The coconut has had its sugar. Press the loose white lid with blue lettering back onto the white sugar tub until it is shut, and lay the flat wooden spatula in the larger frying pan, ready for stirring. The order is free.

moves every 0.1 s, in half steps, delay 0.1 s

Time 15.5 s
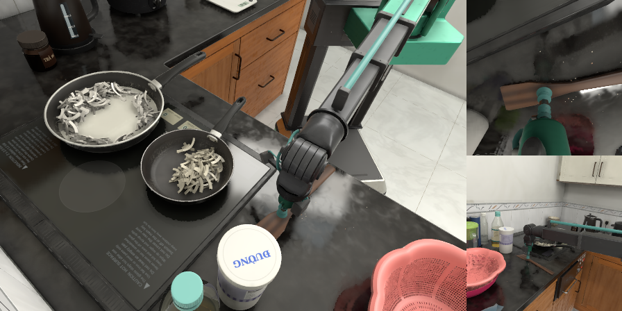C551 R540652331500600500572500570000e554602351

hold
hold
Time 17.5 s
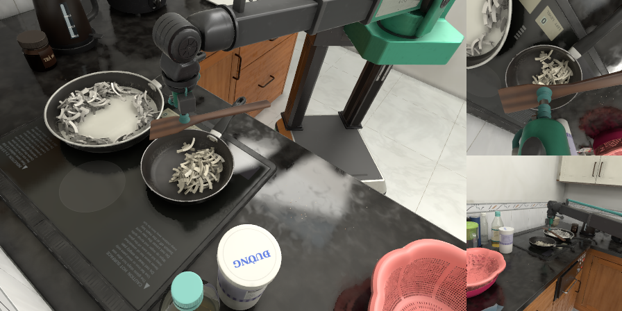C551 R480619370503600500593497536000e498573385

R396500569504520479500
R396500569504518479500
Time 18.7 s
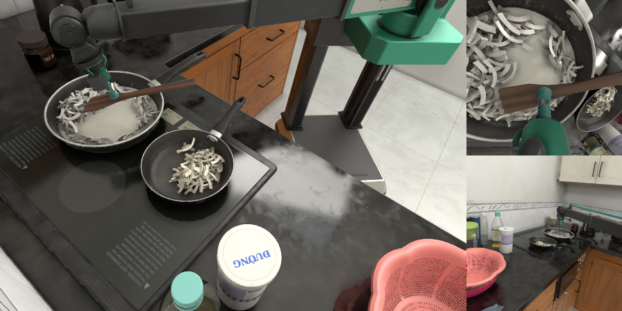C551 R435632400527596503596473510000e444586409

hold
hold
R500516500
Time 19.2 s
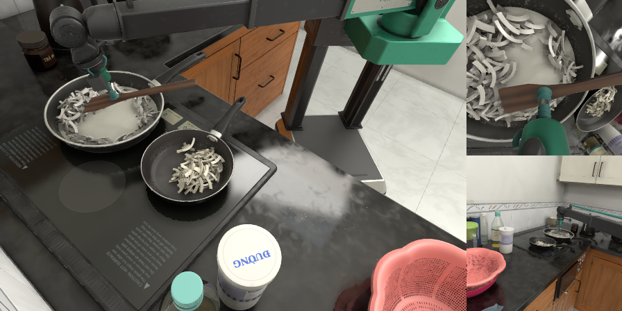C551 R435633400527596503596473510000e444587409

R500542500
R502534499
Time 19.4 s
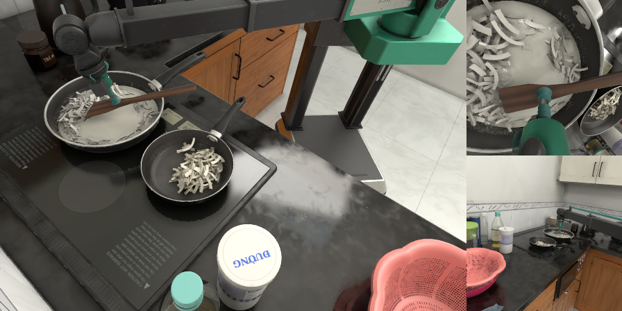C551 R435638400528596502596472509000e444591409

R500528500
R500522500
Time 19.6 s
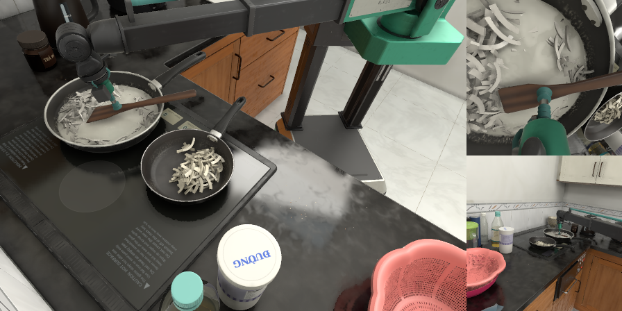C551 R435642400528596502596472509000e444595409

R500516500
R500510500
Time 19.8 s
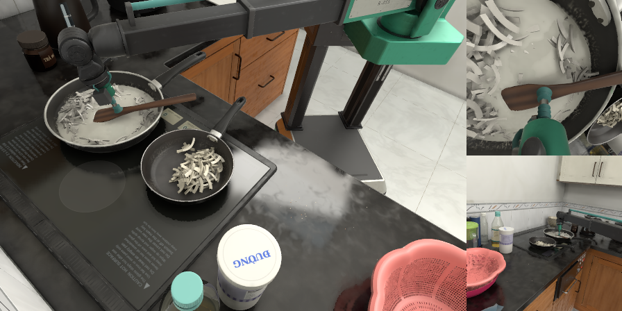C551 R435644400528596502596472509000e444597409

R500508500
hold
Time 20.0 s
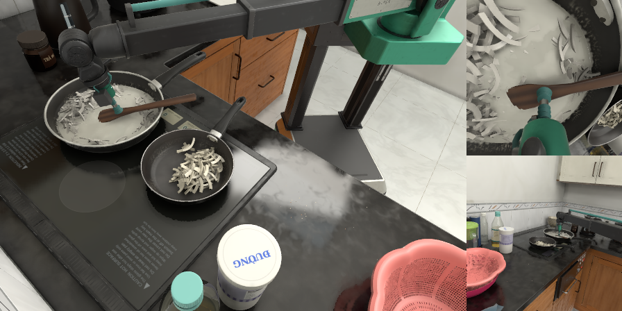C551 R435645400528596502596472509000e444598409

hold
hold
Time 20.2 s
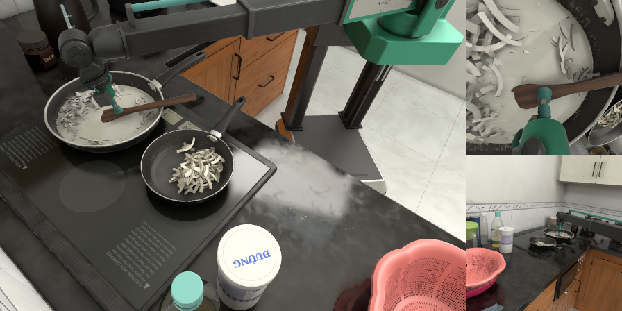C551 R435645400528596502596472509000e444598409

R500506500500500500530
hold
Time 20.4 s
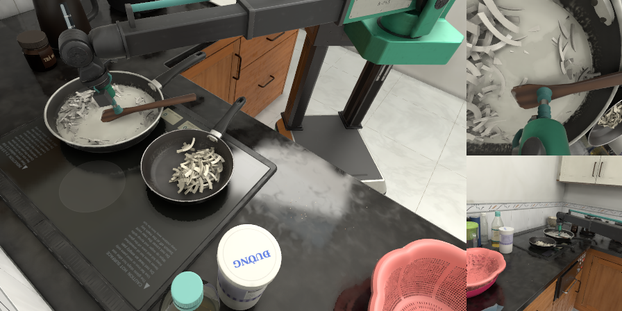C551 R435645400528596502596472509000e444598409

hold
hold
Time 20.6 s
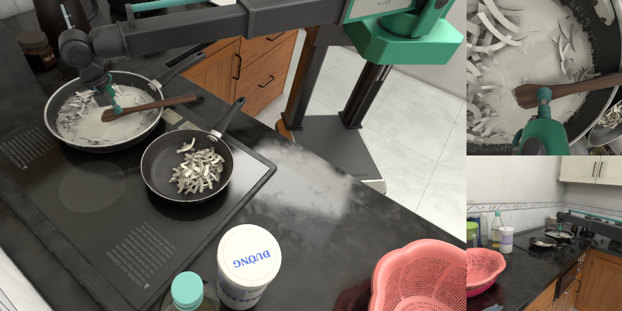C551 R435645400528596502596472509000e444598409

hold
hold
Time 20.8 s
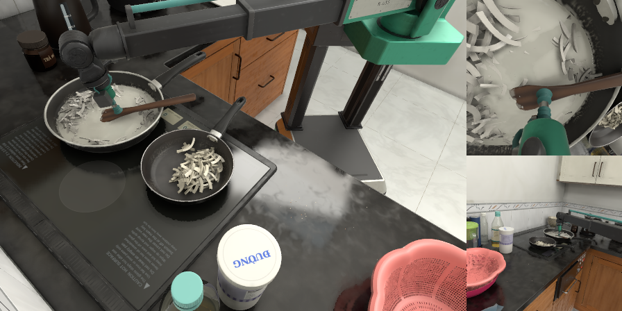C551 R435646400528596502596472509040e444598409

R497486500
R489458498
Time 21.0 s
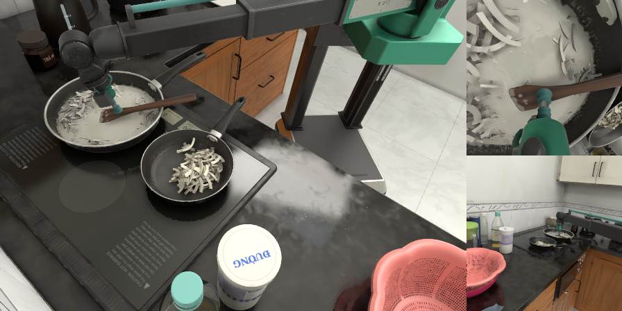C551 R435645400528596502596472509040e444598409

R487434500496502511500
R491430502491502527500
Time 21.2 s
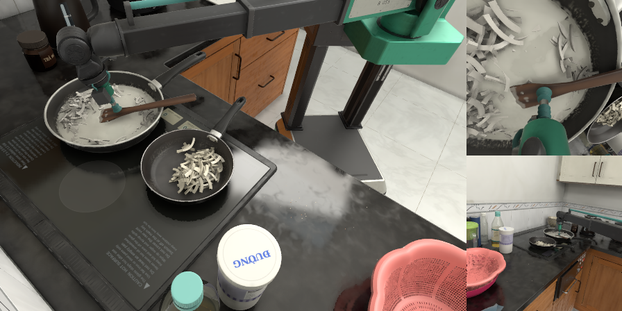C551 R434642400528596502596472509040e443595409

R500434503486502541500
R505446504484502548500
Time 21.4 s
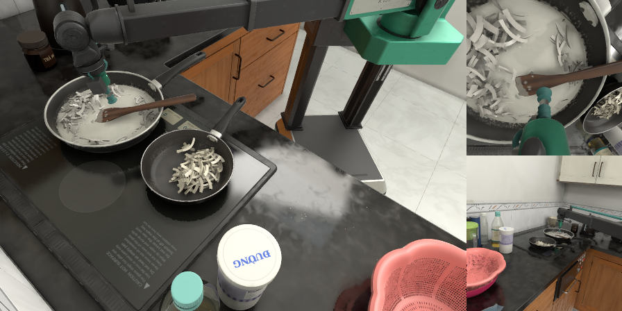C551 R433634400519598499598481509040e446587411

R511456504483502551500
R515464506483502551500
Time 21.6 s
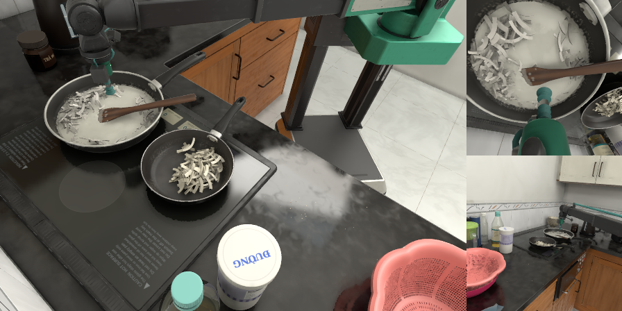C551 R433628400502600492600499509040e455581414

R518464507483502551500
R519466505483502551500
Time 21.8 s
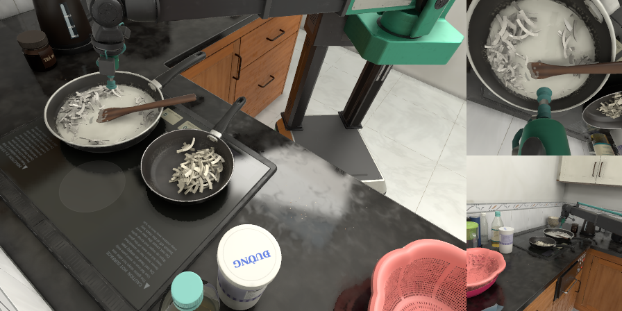C551 R435624401483598486598518507040e466578418

R519466505482502552500
R520466507482502552500
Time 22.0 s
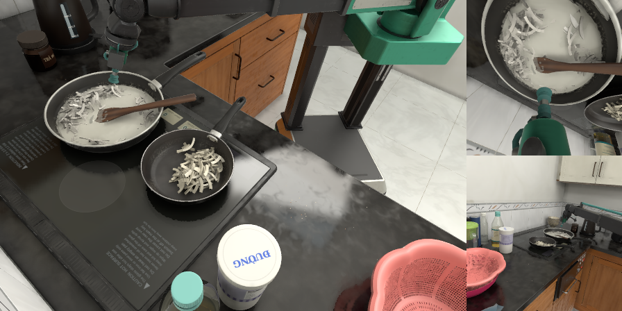C551 R437620402465592480593536505040e476577422

R523464507482500549500
R526460508482500549500
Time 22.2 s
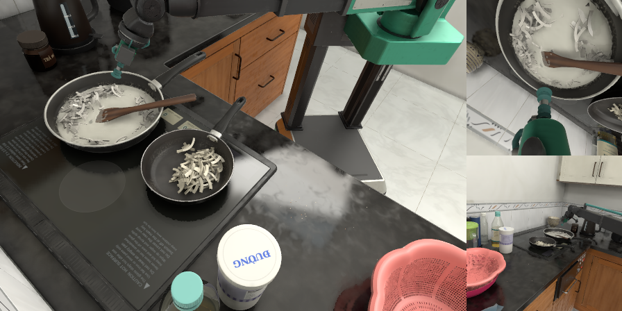C551 R439617403449582475585553501040e486578425

R526456508484502545500
R528450511487502535500
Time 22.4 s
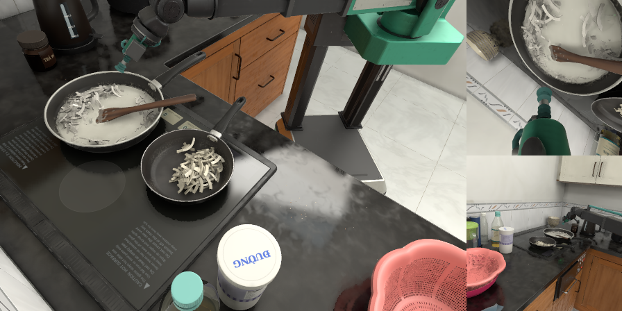C551 R441614403439573470577564498040e495580429

R524458509491500522500
R511480504497500510500
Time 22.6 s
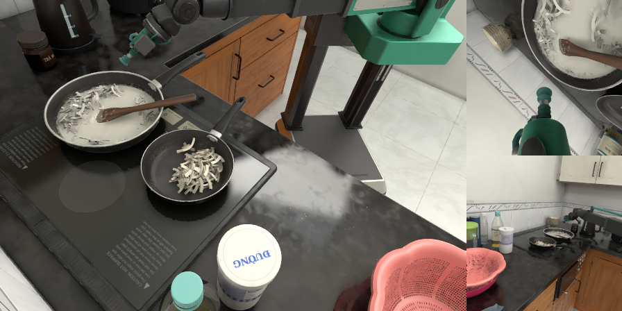C551 R445607405426559467564576493040e503580431

R502496499
hold
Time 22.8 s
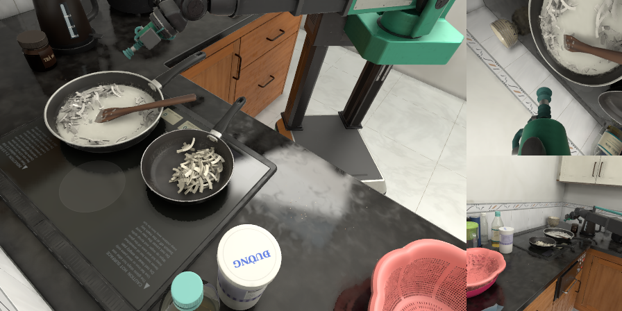C551 R446604405424555466561579492040e506579432

hold
hold
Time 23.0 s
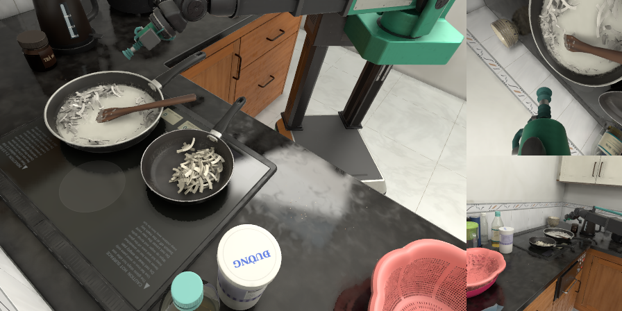C551 R446605405424555466561579492040e506579432

hold
hold
